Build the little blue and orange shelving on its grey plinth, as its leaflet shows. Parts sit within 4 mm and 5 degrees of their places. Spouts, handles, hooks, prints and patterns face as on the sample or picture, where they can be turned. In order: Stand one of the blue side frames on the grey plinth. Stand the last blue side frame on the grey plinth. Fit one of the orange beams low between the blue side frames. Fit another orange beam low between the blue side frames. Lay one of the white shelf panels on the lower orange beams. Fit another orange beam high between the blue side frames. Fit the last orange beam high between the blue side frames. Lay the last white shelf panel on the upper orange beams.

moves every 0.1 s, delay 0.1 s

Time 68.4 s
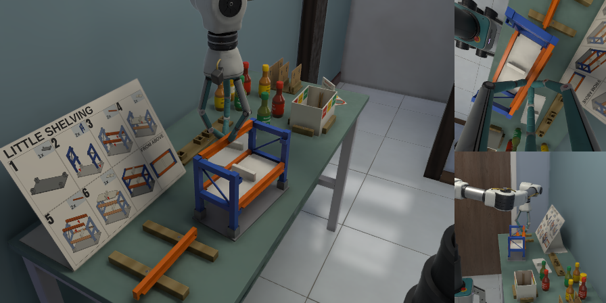C533 R499614447502600498421503561006t500486699i505505697m495505698e572537497

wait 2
Rt500505499i497497499m503496499
R501498499t500501500i500500501m500500501
Rt500499500i501500500m499500500
Rt500499499i501501499m499501499
Rt500498499i502501499m498501499
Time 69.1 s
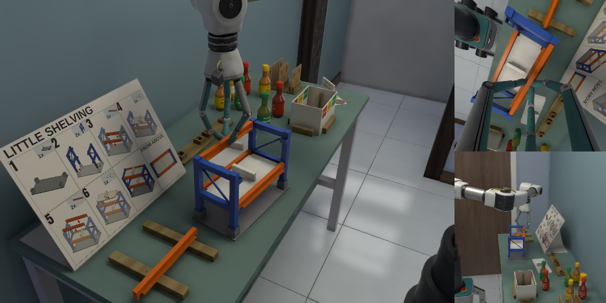C533 R500614447502600498421503561009t500484699i506506698m495506698e572537497

Rt500498500i503501500m497501500
Rt500493500i509504501m490504501
Rt500495500i509504501m490504501
Rt500498500i507503501m492503501
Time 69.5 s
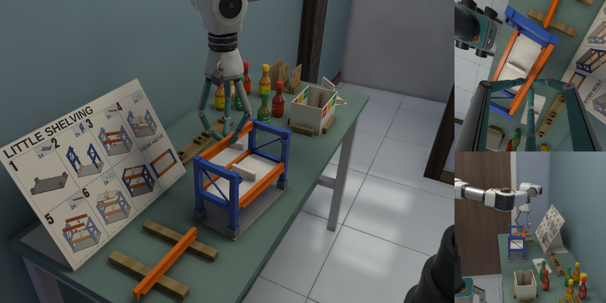C533 R500614447502600498421503561025t500478699i514509698m486509699e572537497

R500493498t500501501i504501501
R499484498
R495475494m499500500
R488471487500499500500
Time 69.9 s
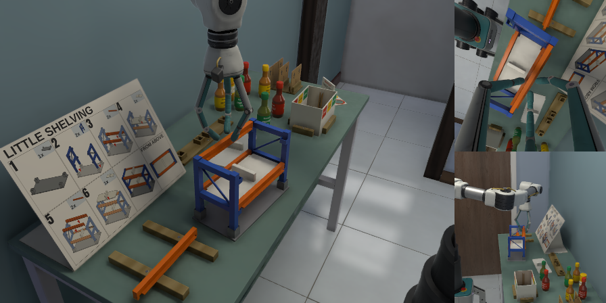C533 R499610447502600498421503561029t500479700i518510699m482510699e572535497

R478477476500498500500
R466488465501497501500
R460500456
R457506450501497501500
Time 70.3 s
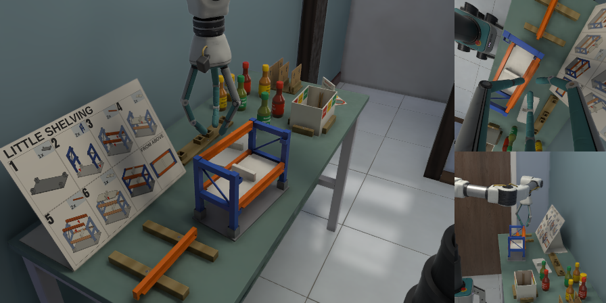C533 R491605439502600498419503559029t500479700i518510699m482510699e565533492

R460508446501497501500
R465509442501497502500
R471510439501497502500
R477510436501497502500
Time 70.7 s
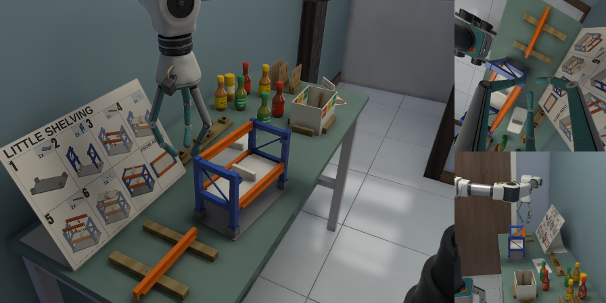C533 R478608421502600499418502557029t500479700i518510699m482510699e549534477

R484513435501497502500
R489519436501497502500
R492530444
R494543456500498502500
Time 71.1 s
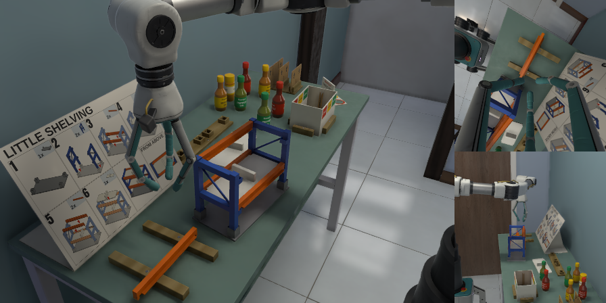C533 R471614400500600500416500554029t500479700i518510699m482510699e539536461

R497553470500498502500
R499558484
R500553493500498501500
R501544497
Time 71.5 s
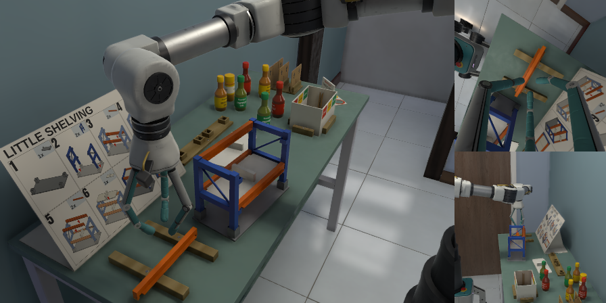C533 R470631390499600501415499552029t500479700i518510699m482510699e535544451

R501529499
R501515499
hold
hold
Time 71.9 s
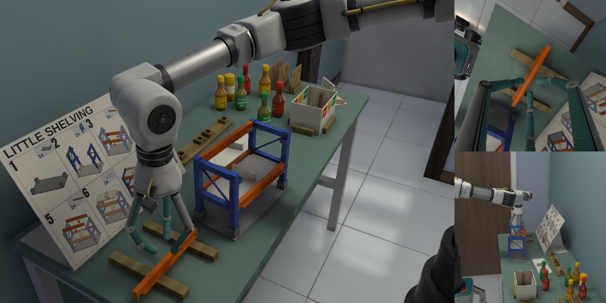C533 R470641390499600501414499551029t500479700i518510699m482510699e536551448

hold
R500507499
R499515498500500499500t500503499i498499500m502499500
R499520498t500506499i496498500m504498500
R500518498t500505500
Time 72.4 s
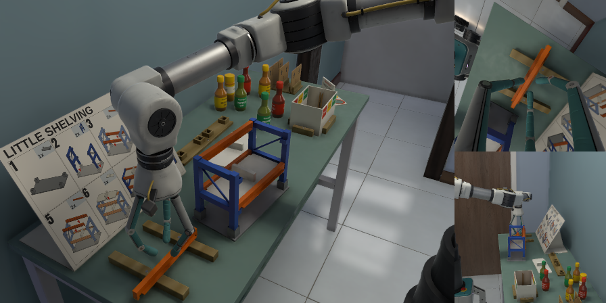C533 R470644390499600500414499551028t500479699i518510699m482510699e536552448

R500512499t500504500i496498500m504498500
R501505499500500500500t500504500i496498500m504498500
Rt500504500
R501500499t500499500i496498500m504498500
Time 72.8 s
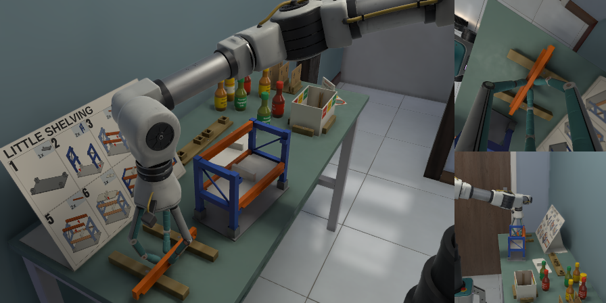C533 R470648390500600500414500551016t500486699i513508699m487508699e536554446

Ri496497500m499500500
R500500500i496497500
Rt500504499i498498499m503497499
Rt500509498i494496497m510494497
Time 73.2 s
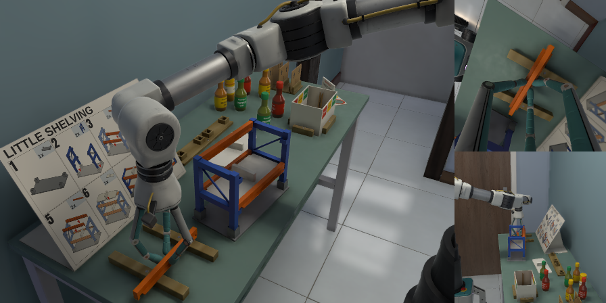C533 R470649390500600500414500551014t500484699i509506700m488507699e536554446

Rt500512496i491494495m513493495
Rt500510497i492493496m509494497
Rt500511497i493492497m505493498
Rt500510497i494492497m503492498
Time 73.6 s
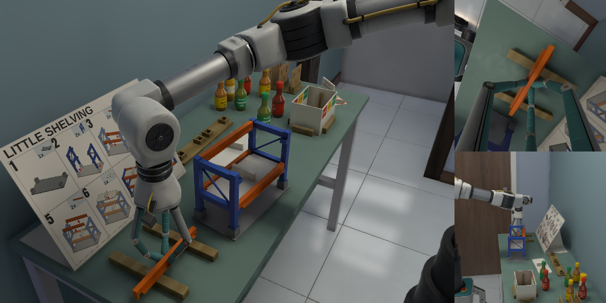C533 R470649390500600500414500551007t500487699i506506698m495506698e536554446

R501493499
R501484499
R500470499i495491497m504492497
R500455499500501500500
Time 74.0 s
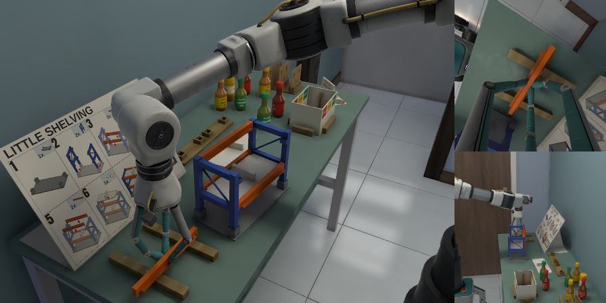C533 R470646390500600500414500551006t500487699i506506698m494505698e536552447

R500443499
R500436498499501499500i496491497m503492498
R501433499
R503432500500501499500t500510497i492494497m507494497
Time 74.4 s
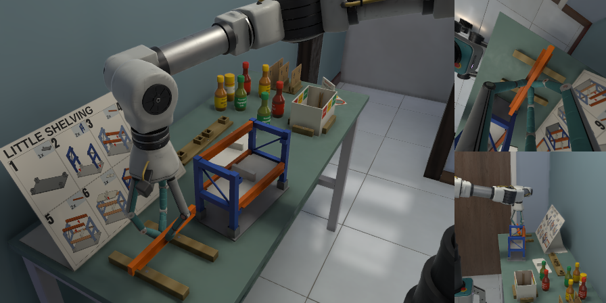C533 R470628390500600500415500552006t500487699i506505698m494505698e535542451

R508435506500502499500
R517440513500502499500
R528453523500502499500
R538468533499502499500
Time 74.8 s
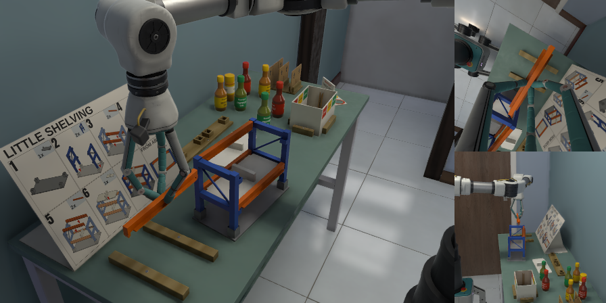C533 R472609392501600499415501553006t500487699i505506698m495506698e535534455

R545483540499503498500e529498551
R549493543499503498500e534505552
R551499543500503498500
R551501543500503498500
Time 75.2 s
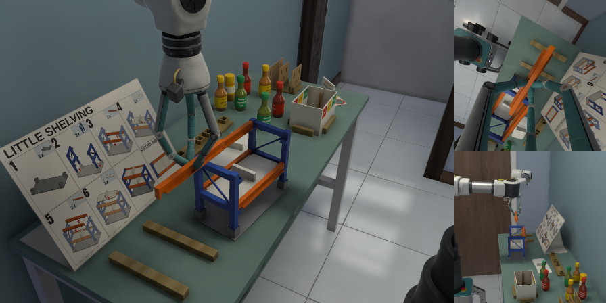C533 R488601406501600498417502556006t500487699i505506698m495506698e548532476

R551502542
R551502543500502498500
R549502541500502498500
R545501538500503498500
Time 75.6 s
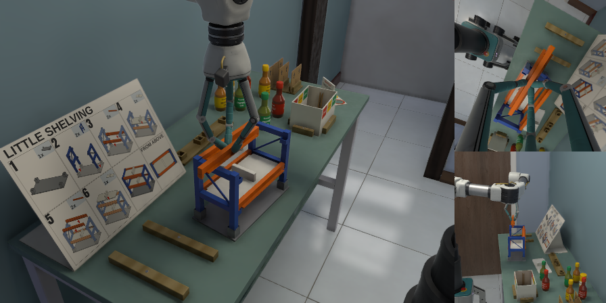C533 R503602419502600498419503558006t500487699i505506698m495505698e559533488

R537503531i494493496
R526506521
R515507512500501499500
hold
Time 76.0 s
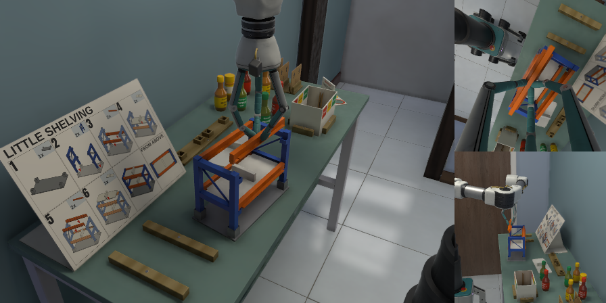C533 R517603431503600497420504560006t500487699i505505698m495505698e574534498

R502501501
hold
hold
R500506498501499499500
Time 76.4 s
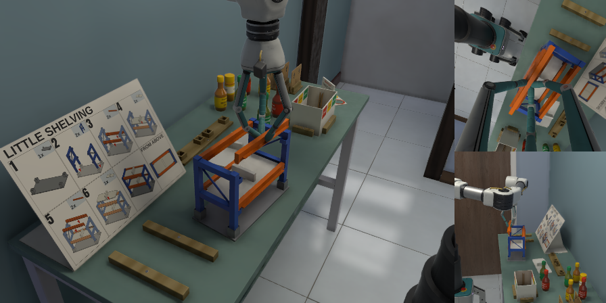C533 R518604432504600497421505561006t500487699i505505698m495505698e576534499

R500512498502498499500
R500517498
R501518498502499499500
R501519498
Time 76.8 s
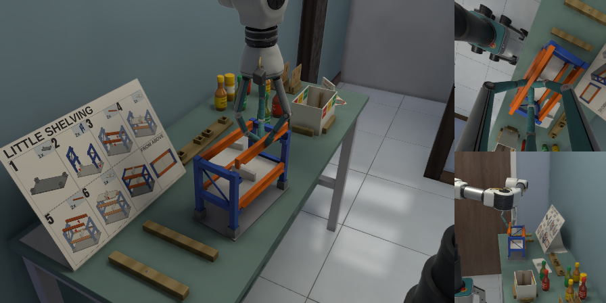C533 R518608432505600499420505559006t500487699i505505698m495505698e574536498

R501518498
R500513499
hold
hold
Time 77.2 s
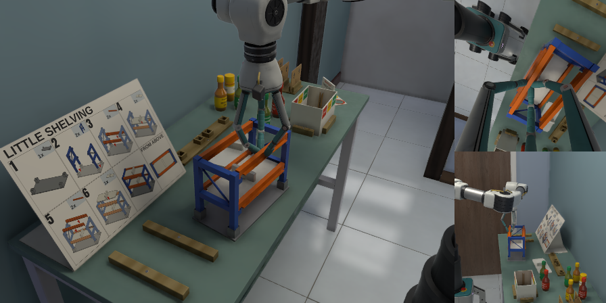C533 R519614432506600500420505559006t500487699i505505698m495505698e574539498

hold
Rt500508498i496494498m505494497
Rt500503499i499498499m502498499
R501498498t500499500i501500500m499500500
Rt500499500i501501500m499501500
Rt500498500i502501500m498501500
